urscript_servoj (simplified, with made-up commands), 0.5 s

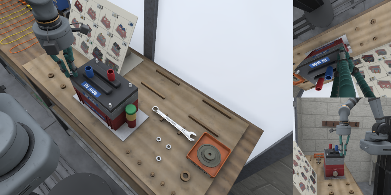R joints -84 84 12 127 -13 48 151, 353 155 1038, 0 0 -100, -30 96 0, 16. Torso joints 835. Base. Camera 155 -365 1560, 46 37 -81, 65 -76 2
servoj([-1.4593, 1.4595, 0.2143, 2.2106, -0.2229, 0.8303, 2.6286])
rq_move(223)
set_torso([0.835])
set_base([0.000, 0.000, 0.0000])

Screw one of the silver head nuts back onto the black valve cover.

servoj([-1.4504, 1.4503, 0.2075, 2.2155, -0.2231, 0.8321, 2.5354])
rq_move(201)
set_base([0.000, 0.000, -0.0005])
